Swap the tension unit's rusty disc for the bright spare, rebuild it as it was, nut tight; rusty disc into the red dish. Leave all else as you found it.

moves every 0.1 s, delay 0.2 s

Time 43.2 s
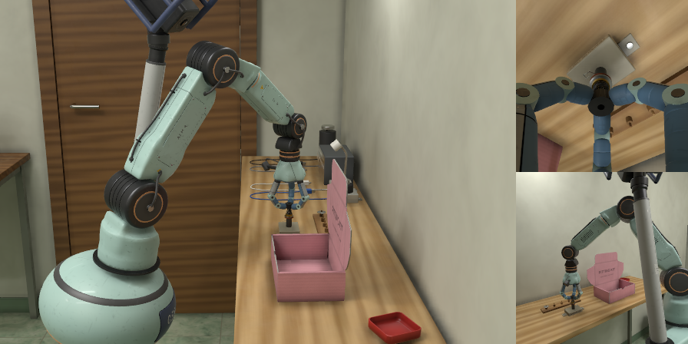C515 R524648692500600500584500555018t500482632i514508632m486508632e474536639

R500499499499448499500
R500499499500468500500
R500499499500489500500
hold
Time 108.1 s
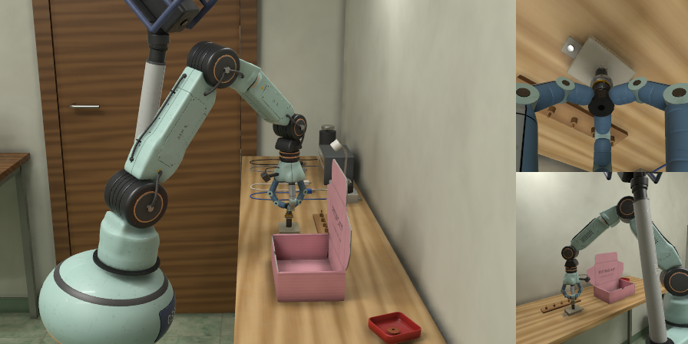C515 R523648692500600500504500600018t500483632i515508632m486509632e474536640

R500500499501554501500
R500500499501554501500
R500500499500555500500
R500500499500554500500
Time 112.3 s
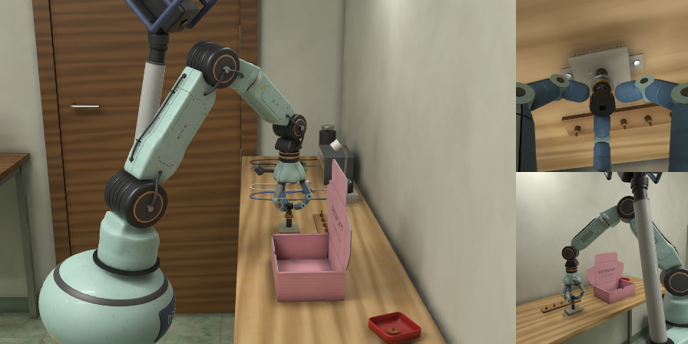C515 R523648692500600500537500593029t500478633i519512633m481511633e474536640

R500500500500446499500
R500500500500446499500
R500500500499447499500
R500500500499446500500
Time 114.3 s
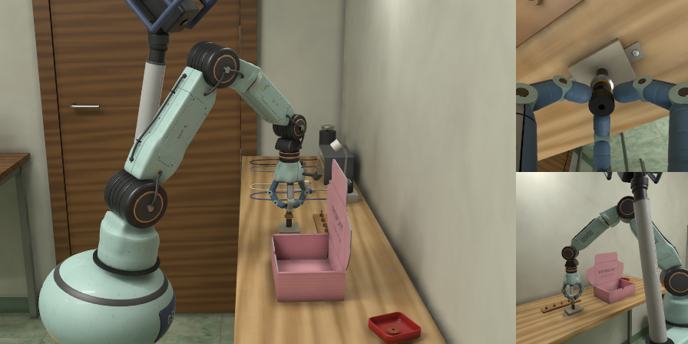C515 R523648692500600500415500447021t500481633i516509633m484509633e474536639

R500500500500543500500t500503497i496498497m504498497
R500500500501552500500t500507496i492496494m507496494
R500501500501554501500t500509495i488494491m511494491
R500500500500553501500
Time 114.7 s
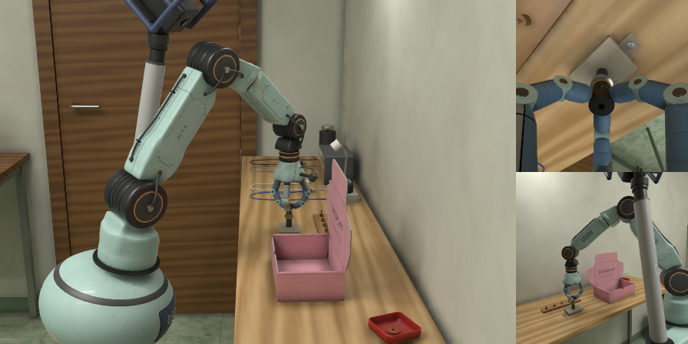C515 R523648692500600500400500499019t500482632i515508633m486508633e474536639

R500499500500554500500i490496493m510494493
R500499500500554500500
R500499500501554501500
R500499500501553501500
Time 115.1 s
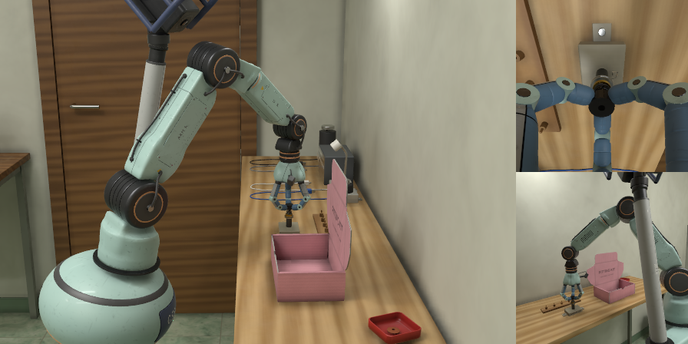C515 R523648692500600500431500572017t500483632i515507632m486509632e474536640

R500499500500554500500
R500499500500555500500
R500499500501554500500
R500499500501555501500
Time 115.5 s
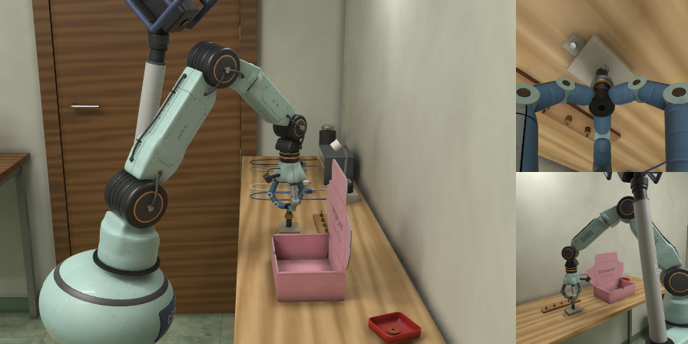C515 R523649692500600500494500600017t500483632i515507632m486509632e474536640

R500499500500554501500
R500499500500554500500
R500499499500554500500
R500499499501554500500
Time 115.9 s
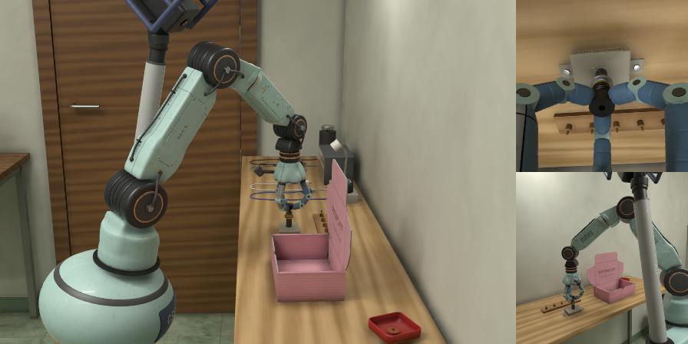C515 R523649692500600500576500565017t500483632i515507632m486509632e474536640

R500500500501553500500i489497493
R500499500501554501500
R500499500501555501500
R500500499500554500500
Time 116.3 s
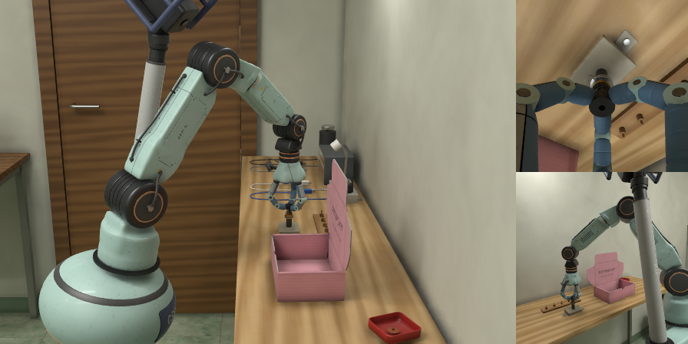C515 R523649692500600500600500499017t500483632i515508632m486509632e474537640

R500499499500554500500
R500499500500553500500
R499500499500553500500
R499500499501554500500
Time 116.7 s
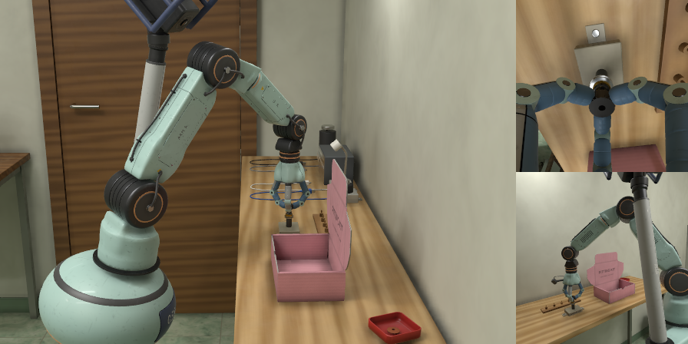C515 R523649692500600500567500426017t500483632i515508632m486509632e474537640

R500499500501554500500
R499499500500554501500
R499500500500550501500
R499500500500531500500
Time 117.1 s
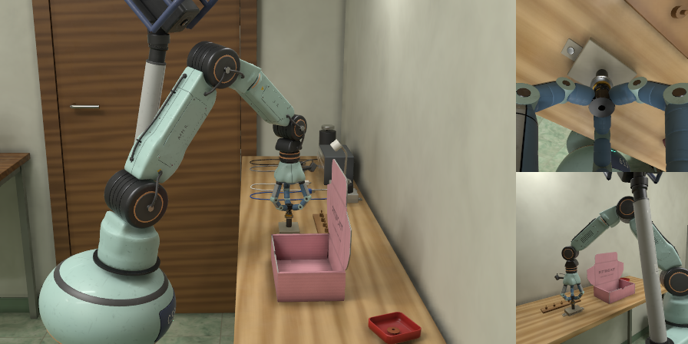C515 R523649692500600500482500402017t500483632i515508632m486509632e474537640

R499499500500512499500
hold
hold
R499499500500499500500t500505497i492498495m508496495
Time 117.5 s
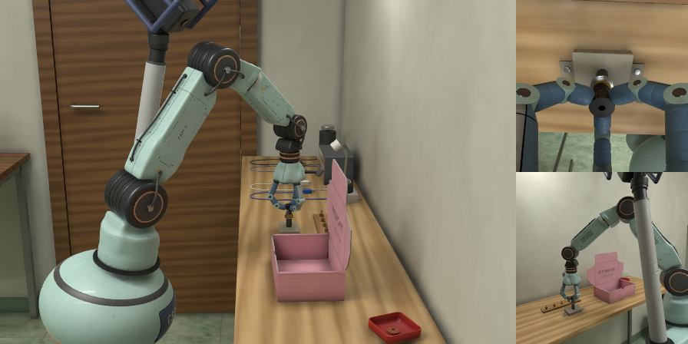C515 R523649692500600500455500411017t500483632i515508632m486509632e474536640

R499499500500498500500t500502499i497499499m503498499
Rt500499500i501500500m499500500
R500500500500495500500t500497500i502501500m497501500
R500500500500476500500t500496500i503502500m496502500
R500500500500456500500
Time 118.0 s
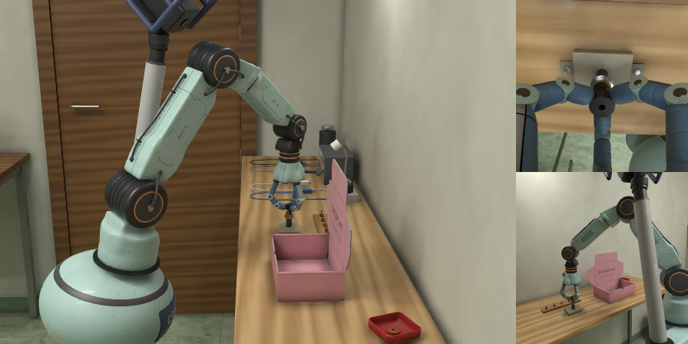C515 R523648692500600500457500410020t500482632i516508633m485509633e474536640

R500500500500447500500m498502500
R500500500500447499500i501501500
R500500500500446499500t500499500i501501500m499501500
R500500500499446500500i501501500m499500500
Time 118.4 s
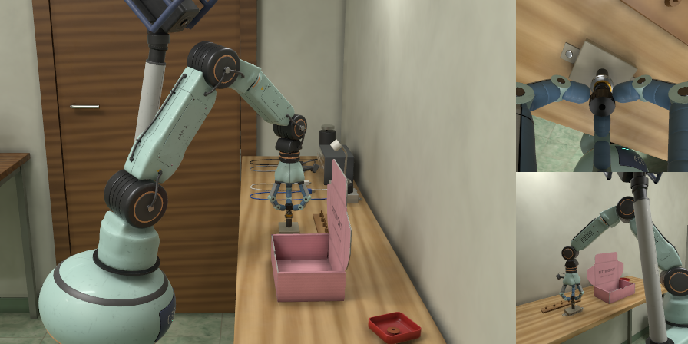C515 R523649692500600500530500405027t500478632i519510633m482511633e474536639

R500500500499445500500
R500500500500445500500
R500500500500446500500
R500500500500445500500
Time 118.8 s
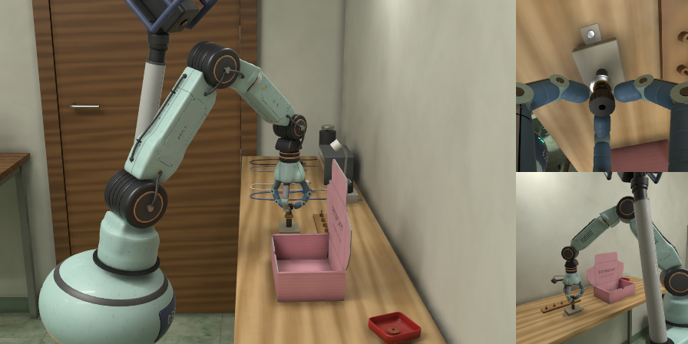C515 R523649692500600500585500447029t500478632i519511633m481511633e474536640

R500500500500446499500
R500500500500446499500
R500500500499446500500
R500500500499445500500
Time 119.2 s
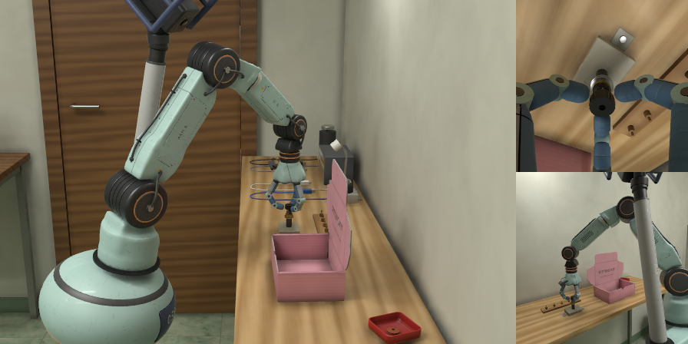C515 R523649692500600500593500536029t500478632i519511633m481511633e474536639

R500500500500446500500
R500500500500446500500
R500500500500446499500
R500500500500446499500
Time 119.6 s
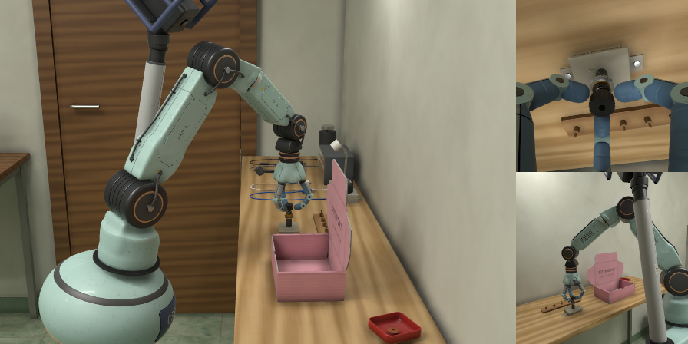C515 R523649692500600500546500589029t500478632i519511633m481511633e474536640

R500500500499446499500
R500500500499446500500
R500500500499445500500
R500500500500447499500
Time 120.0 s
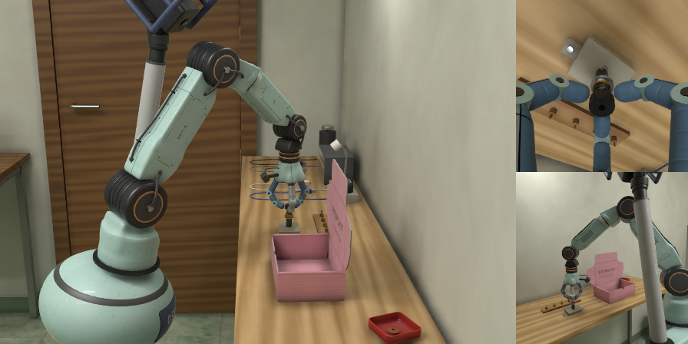C515 R523649692500600500456500590029t500478632i519511633m481511633e474536640

R500500500500445499500
R500500500500446500500
R500500500499445500500
R500500500499450499500
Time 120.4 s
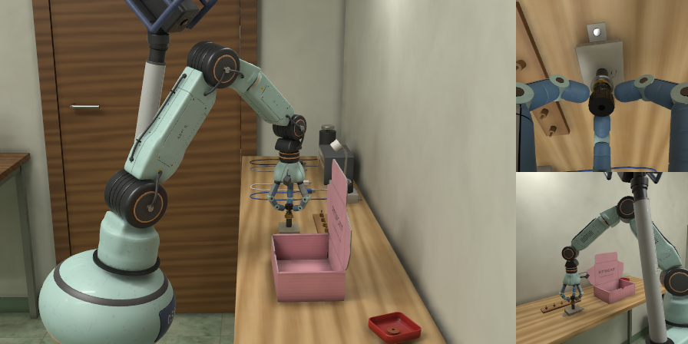C515 R523649692500600500408500539029t500478632i519511633m481511633e474536639

R500500500500468500500
hold
hold
hold
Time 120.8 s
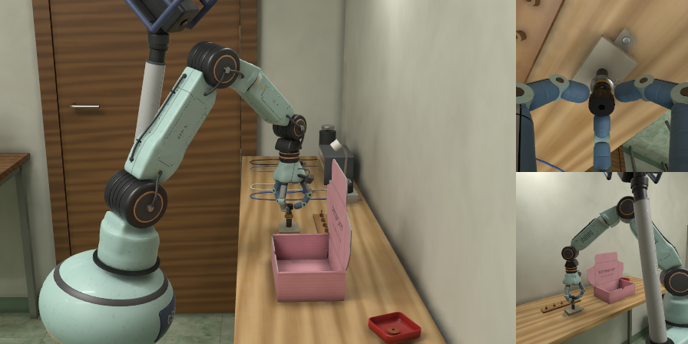C515 R523649692499600500402499482029t500478632i519511633m481511633e474537640

Rt500505501i495498500m504497500
R500499500
R500499500500501500500i495498500m504498500
R500500500500505500500t500504500i495497500m505498500
R500500500500523500500t500501498i497498498m503498498
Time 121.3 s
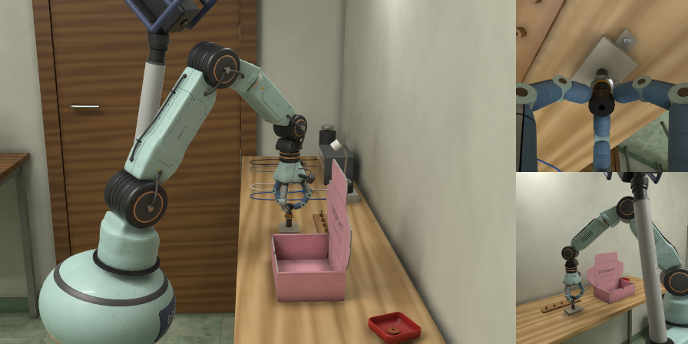C515 R523648692500600500402500483021t500482633i516509633m484509633e474536640

R500500500500542500500t500507495i489494492m510494493
R500500500500550500500t500512491i483490485m516490486
R500500500500551500500t500513491i481489485m518489485
R500499500501553500500i483490486
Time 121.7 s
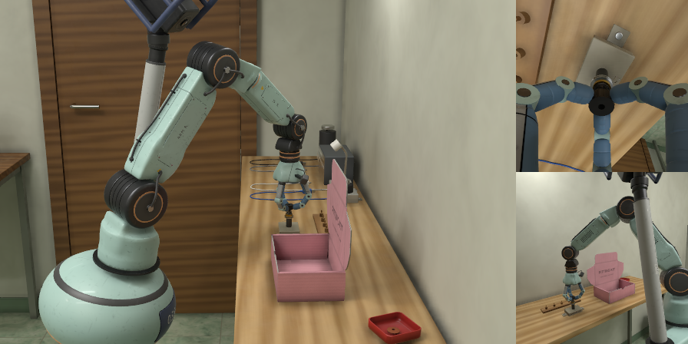C515 R523649692500600500406500534017t500483632i514508632m486508632e474536640

R500499500501552500500
R500499500500552501500
R500498499500551501500
R500498499501552500500
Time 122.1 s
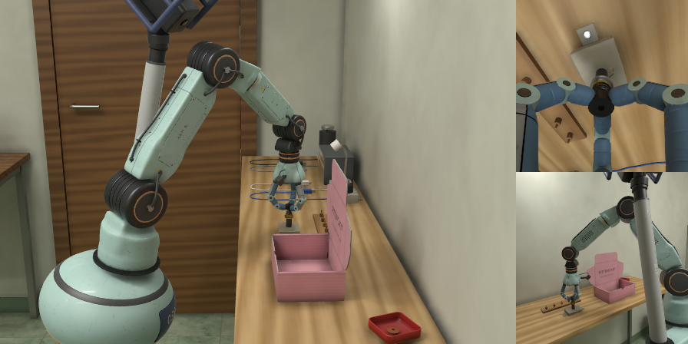C515 R523649692500600500450500587016t500484631i513508632m486508632e474537640

R500498499501552500500
R500498499501552500500
R500498499500553501500
R500498499500552501500
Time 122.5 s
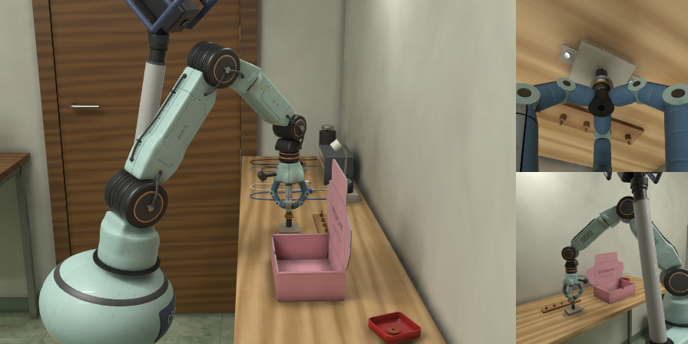C515 R523649692500600500535500594016t500484631i513508632m486509632e474536640

R500498499501552500500
R499498499501552500500
R499498499500552500500
R499498499500552500500m515488486
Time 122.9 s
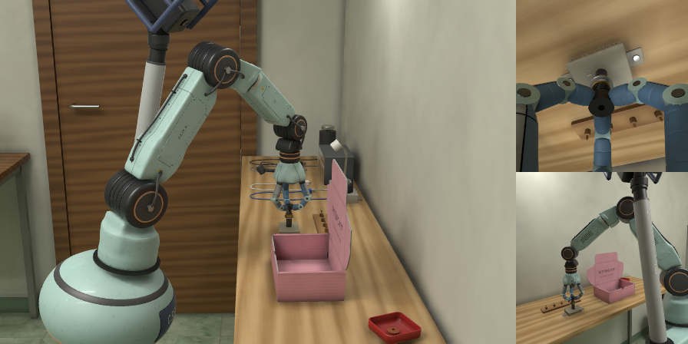C515 R523649692500600500591500542016t500484631i514508632m487509632e474537640

R499498500501552500500
R499498500501553500500
R499498500501552500500
R499498500500548500500
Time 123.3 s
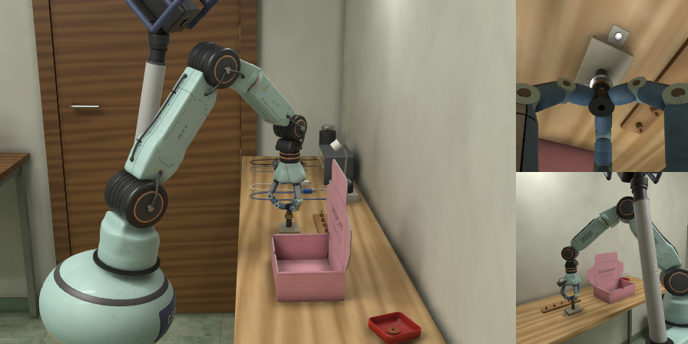C515 R523649692500600500597500475016t500484631i514507632m487509631e474537640

R499498500500543500500i482492486m513486486
R500498501500541500500
R500498501501539500500i480494486m512484486
R500498501501536500500
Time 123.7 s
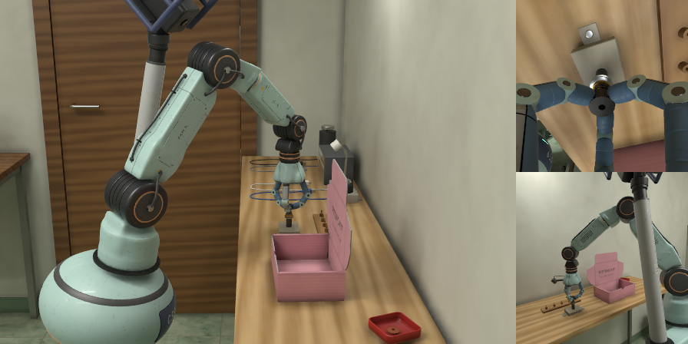C515 R523649692500600500552500415016t500484631i516506632m489511631e474537640

R500498500500533500500m511482486
R500498500500531500500
R501498500500527500500
R501498500500517500500i478498486m510482487
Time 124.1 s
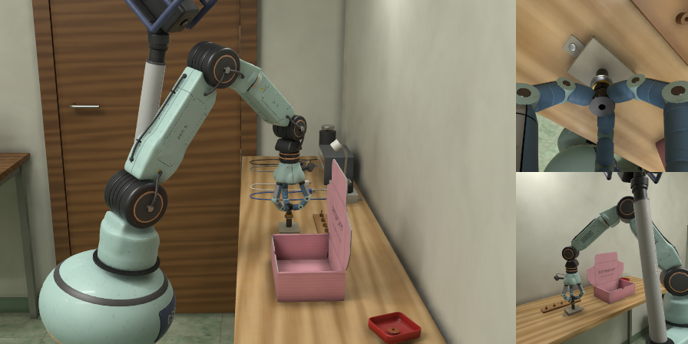C515 R523649692500600500505500400017t500483632i517504632m489511631e474536639

R500498500500506500500
R499498500500502500500
Ri479501487m512482486
Rt500509495i484498490m512488490
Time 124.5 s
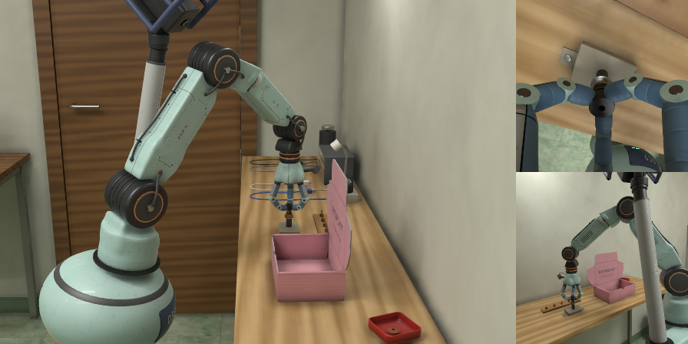C515 R523649692500600500490500401016t500484631i515503631m487510631e474536640

R500498500500500500500t500503498i494500497m504495497
R500498500500499500500t500499500i501500500m499500500
Rt500497500i502502500m497501500
R499499500500497500500t500495500i503503500m496501500
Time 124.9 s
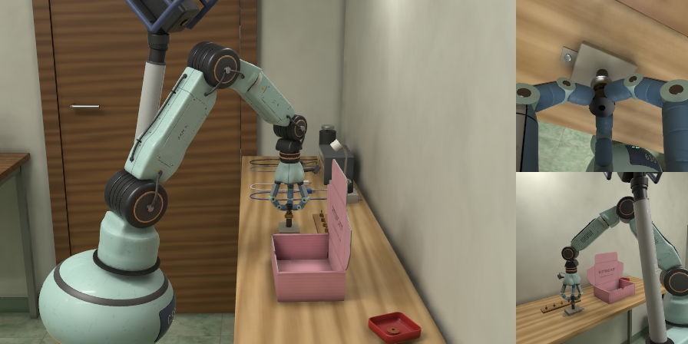C515 R523649692500600500491500400019t500482632i517502632m486511632e474537640

R499500500500483500500
R500500500500467499500t500498499i502502499
R500500500500461499500
R500500500499460500500t500500501i501503500m498500500
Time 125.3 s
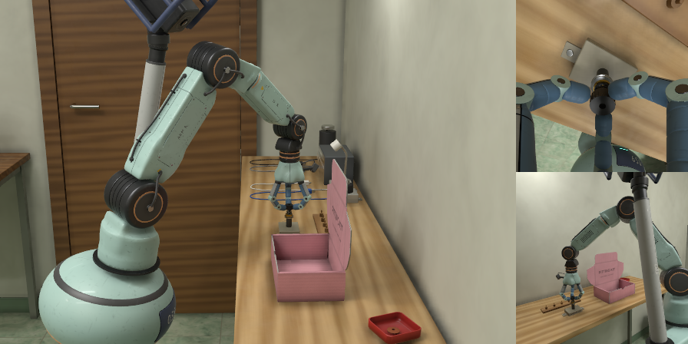C515 R523648692500600500517500401026t500478632i519505632m483512632e474536639

R500500500499460500500i500504501
R500501500500463500500i500505501
R500500499500476500500m499500500
R500500499500491500500t500499500
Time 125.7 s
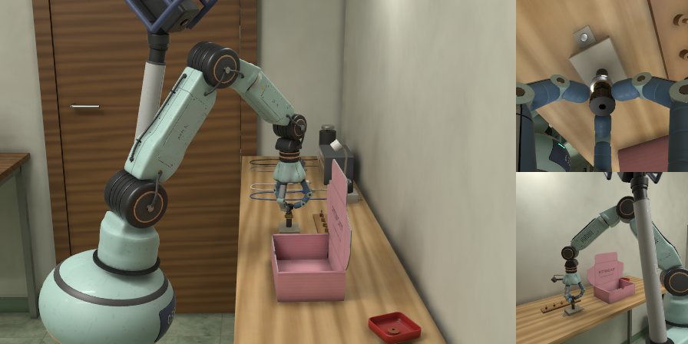C515 R523649692500600500572500431028t500478633i520509632m481512632e474536640

R500500500
hold
Rt500505500i496498500m504497500
R500500500500501500500
Rt500505500i496498500
